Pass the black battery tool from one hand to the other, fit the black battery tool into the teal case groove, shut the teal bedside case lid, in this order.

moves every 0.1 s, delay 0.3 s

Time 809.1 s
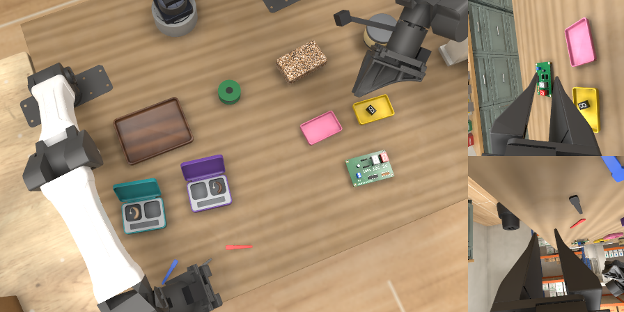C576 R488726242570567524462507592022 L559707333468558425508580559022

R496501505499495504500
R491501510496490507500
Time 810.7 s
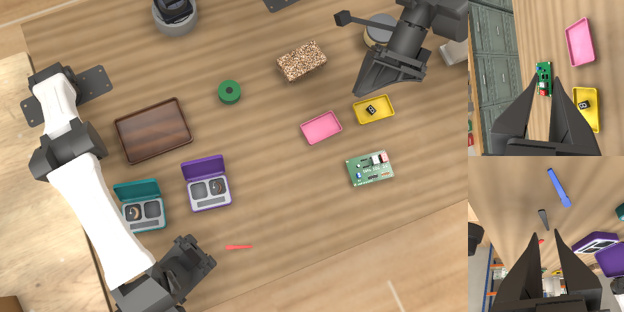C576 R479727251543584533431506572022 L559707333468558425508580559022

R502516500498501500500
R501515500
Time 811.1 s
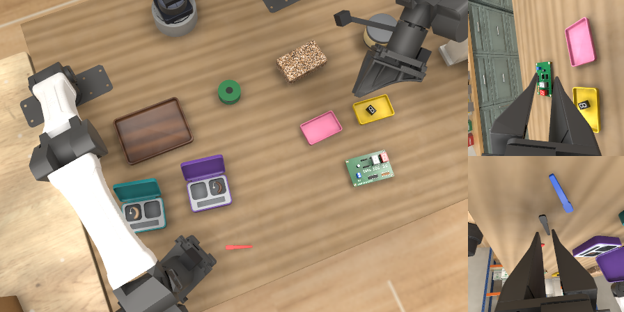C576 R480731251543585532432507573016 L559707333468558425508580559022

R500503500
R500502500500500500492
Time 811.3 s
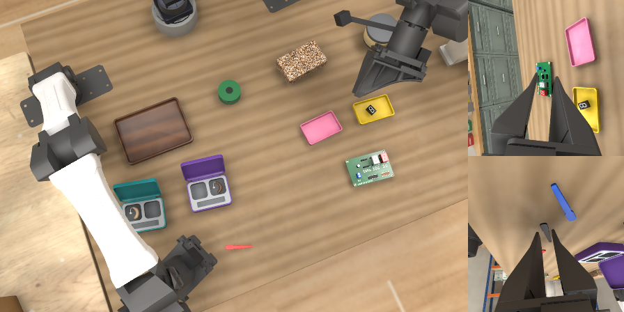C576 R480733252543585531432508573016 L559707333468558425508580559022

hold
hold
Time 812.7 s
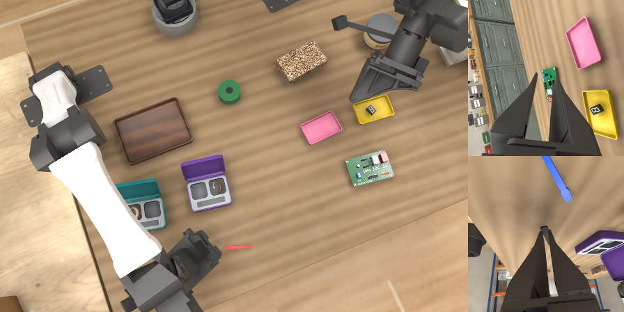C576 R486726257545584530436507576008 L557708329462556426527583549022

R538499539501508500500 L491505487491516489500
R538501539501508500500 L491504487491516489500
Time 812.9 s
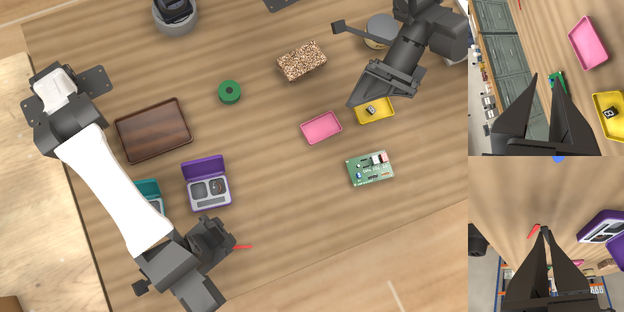C576 R492724264546584529440506580008 L555709327458555427538583541022

R536504537502508500500 L490504487491516489500
R531509532502507500500 L490504487491516489500
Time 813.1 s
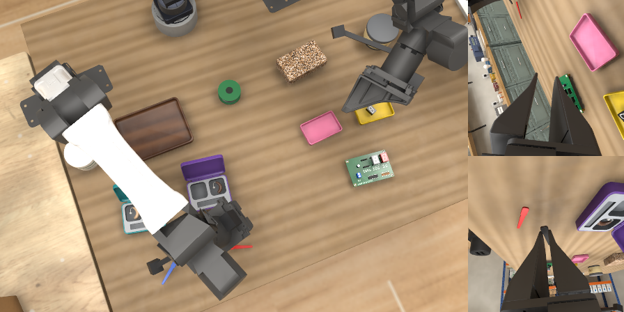C576 R502724273548584526445505584008 L553710324454553429550582529022

R524513525501506500500 L491503488492515490500
R514510515500504500500 L494502492495510493500
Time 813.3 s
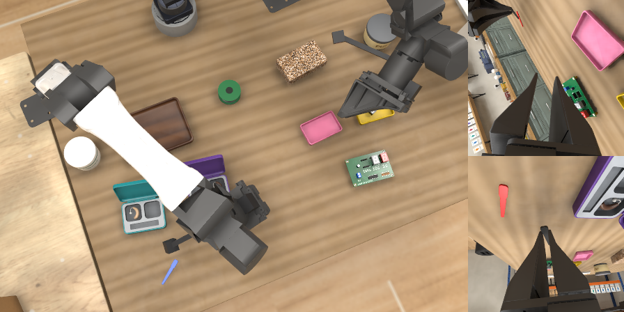C576 R507725278549583525449504586008 L552711322451553430556580521022

R505505506 L497501497498505497500
hold
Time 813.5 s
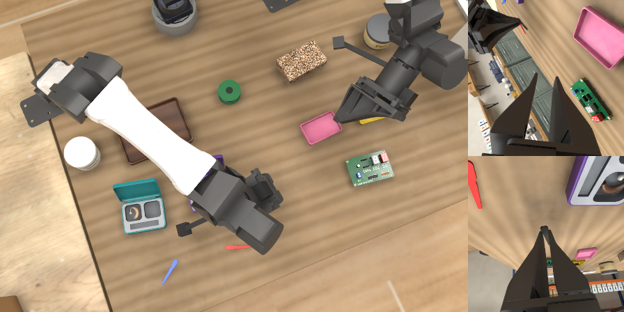C576 R513728284551583524453503588008 L550711319448553433564576509022

hold
R500504500501500501500
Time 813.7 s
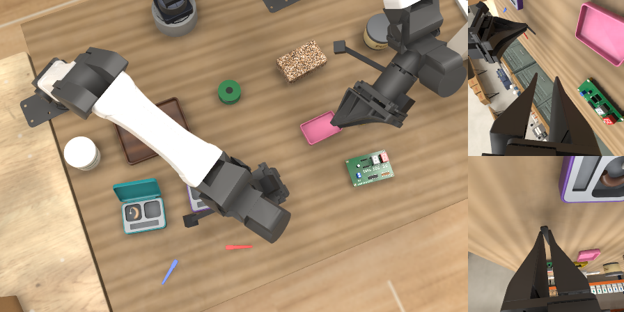C576 R513728285551583523454503589008 L549712319447553434566575507022

R500507500501499501500
R500509501502499501500
R500509501502499501500
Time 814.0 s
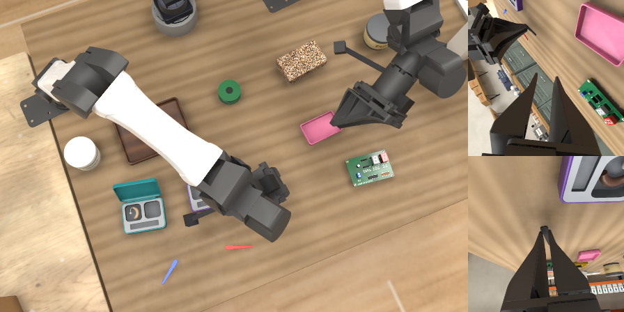C576 R513728285551583524454503588008 L549712319447553434566575507022

R500507501501499501500
R500504500500499501514
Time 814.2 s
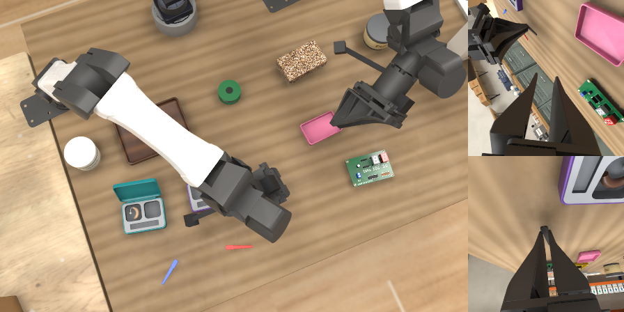C576 R513730285550583525453502588008 L549712319447553434566575507022

R499502499
hold
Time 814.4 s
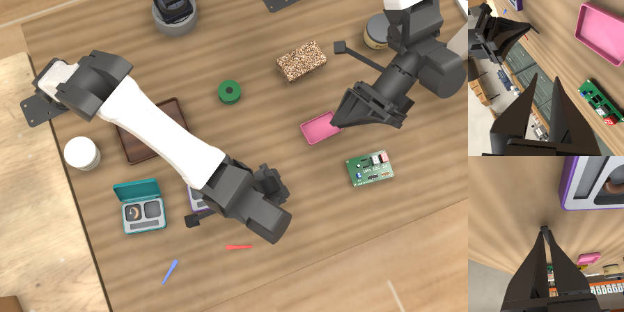C576 R513732286549583526452501588008 L549712319447553434566575507022

hold
R500501500
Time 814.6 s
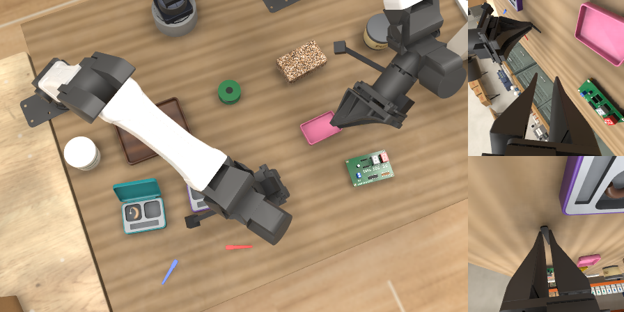C576 R513732285549583526452501588022 L549712319447553434566575507022

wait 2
R484488497501501497500 L494502493496506496500
R468477494502502493500 L488504487493513492500
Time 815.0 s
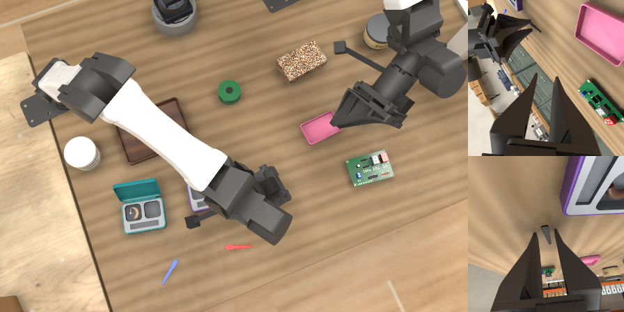C576 R513732286549583526452500588022 L549712319447553434566575507022

R457473493503502490500 L484505483491516489500
R454475492504503487500 L482506483491517489500
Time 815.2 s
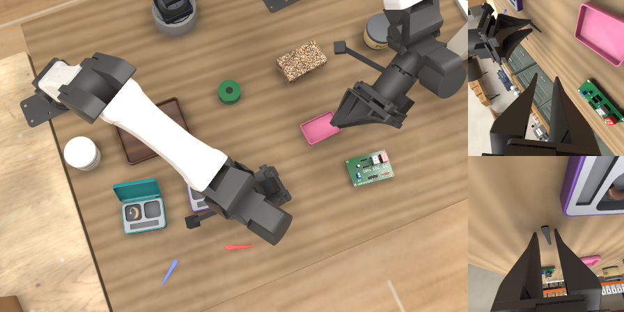C576 R513732285549583526452501588022 L549712318447553434566575506022

R452479490504503486500 L482506484492516489500
R450480489504504486500 L483507485492516489500
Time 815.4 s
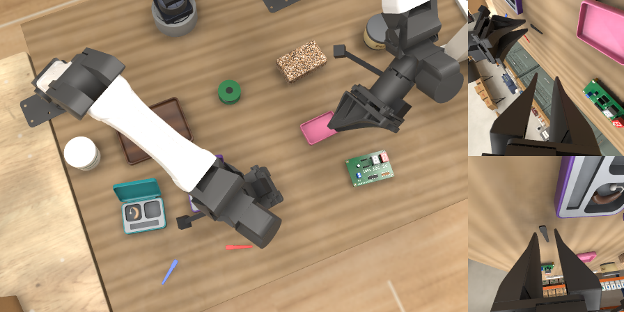C576 R503726284555579527454502589022 L546713315443553437572569493022

R449481489504504486500 L484508484491517488500
R453482492503503487500 L483508484491517488500
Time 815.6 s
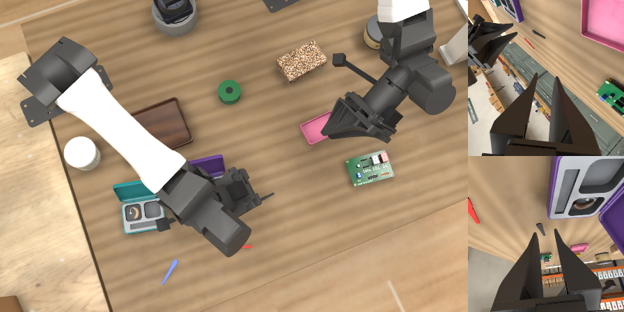C576 R496723282560575528456503590022 L543714312441553439574565484022

R469487495502502491500 L483508484491516489500
L483508484491516489500
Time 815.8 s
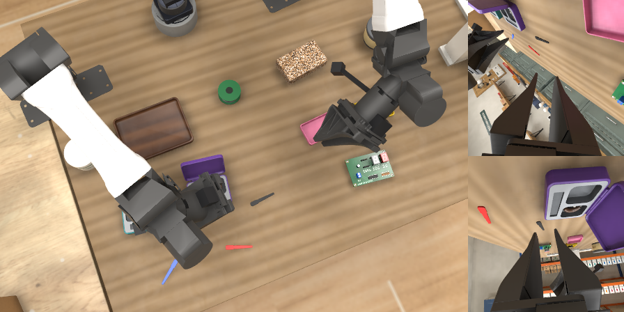C576 R484718279569567528459505591022 L539715309438554444577556469022

L483508484491517488500
L483508484491517488500
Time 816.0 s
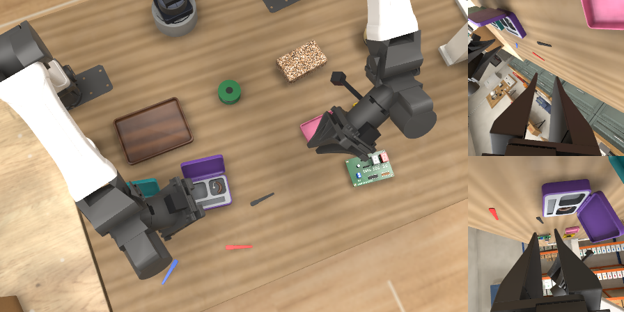C576 R478716279573562527460506592022 L537716306436555446577550460022

L484508484492517488500
R500499501 L485509485492516489500
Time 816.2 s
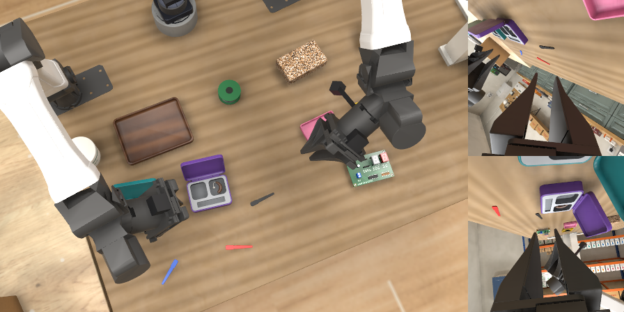C576 R476715278575561527461506592022 L533718303435557450575542449022

L484509485492516489500
L483510485491517489500
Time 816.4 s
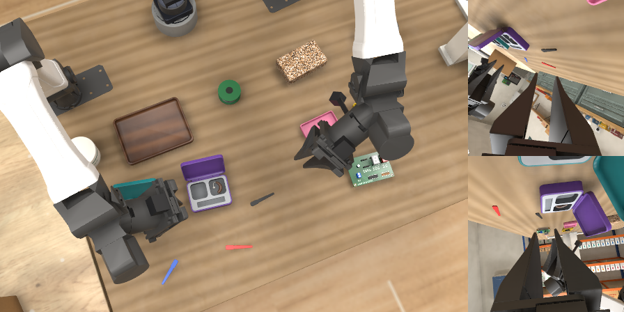C576 R476715278575561527461506592022 L530719300434559454572533439022

L484510485491517488500
L484511486491516488500
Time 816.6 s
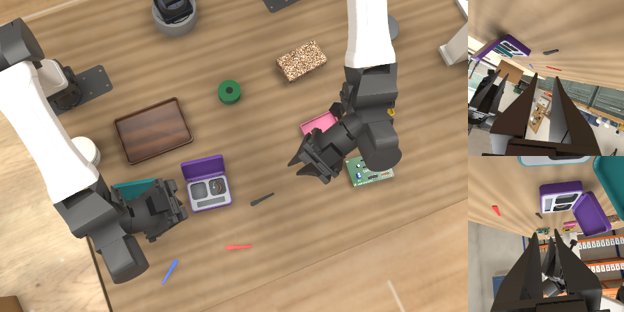C576 R476715278575561527461506592022 L527721297433561458567524430022

L485514487492514490500
L487516489494512492500
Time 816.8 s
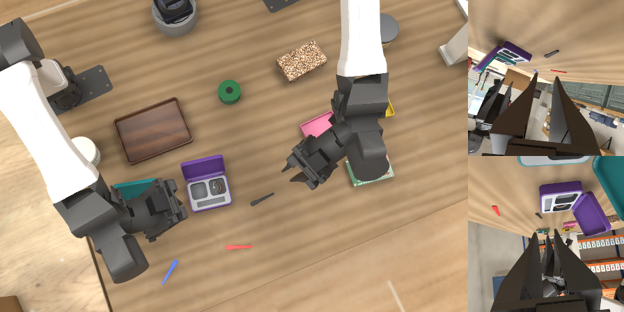C576 R476715278575561527461506592022 L523723294434565462558512420022

L492512493497507495500
hold
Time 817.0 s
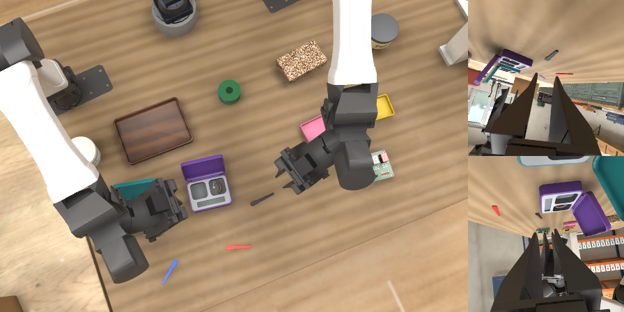C576 R476715278575561527461506592022 L521724292435567464553506415022

hold
hold
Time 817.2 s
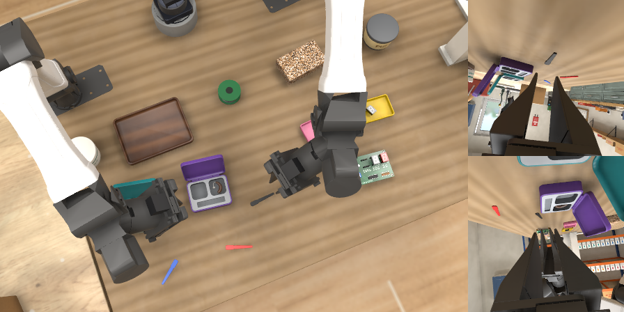C576 R476715278575561527461506592022 L518728289435569466546500411022

L500507498500501501491
L501513496499502501500
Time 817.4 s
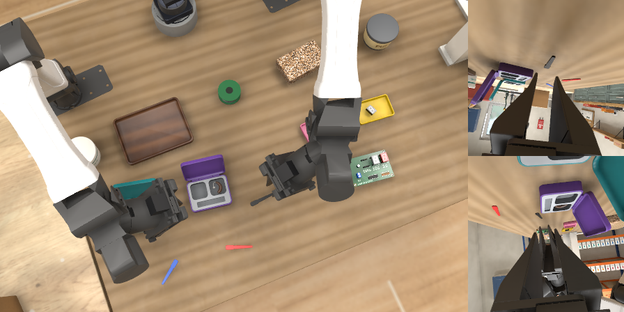C576 R476715278575561527461506592022 L518728289436569467546499411022

L500515496499502502500
L500512497499502502500
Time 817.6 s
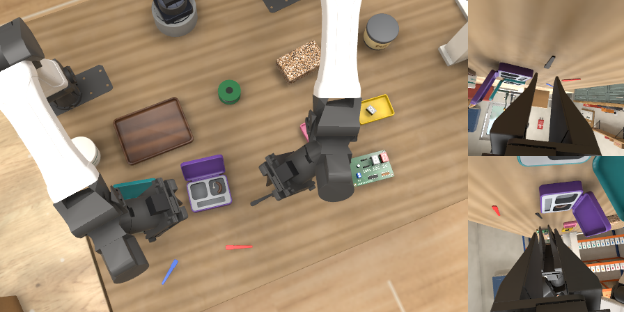C576 R476715278575561527461506592022 L518728289435569467546499411021

L499509499
L500506500
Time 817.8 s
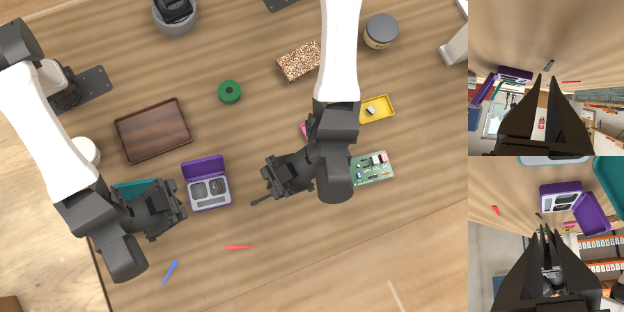C576 R476715278575561527461506592022 L518731288434568467544499410013

hold
L500502500
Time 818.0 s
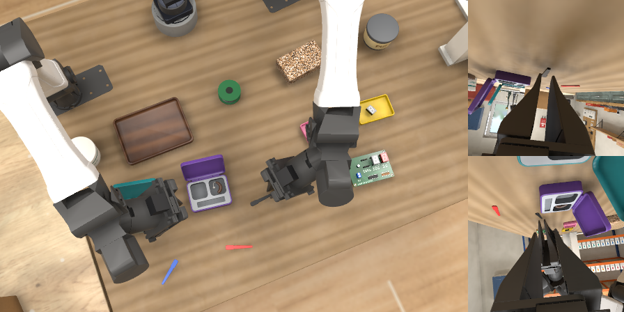C576 R476715278575561527461506592022 L518733288433567468543500410013

L500502500500500500493
hold
